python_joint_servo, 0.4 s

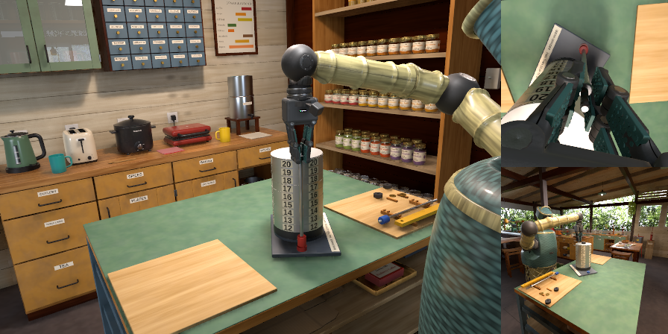R joints 114 23 98 103 -64 -101 -81, 594 75 289, 0 1 -100, 24 97 1, 12. Torso joints 536. Camera -212 561 529, 88 -38 -27, -41 -91 -6
arm.servo_j([1.991, 0.398, 1.718, 1.801, -1.110, -1.761, -1.420])
arm.gripper.move(0.012)
torso.move(0.536)

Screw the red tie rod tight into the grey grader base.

arm.servo_j([2.098, 0.405, 1.591, 1.801, -1.039, -1.672, -0.636])
arm.gripper.move(0.000)
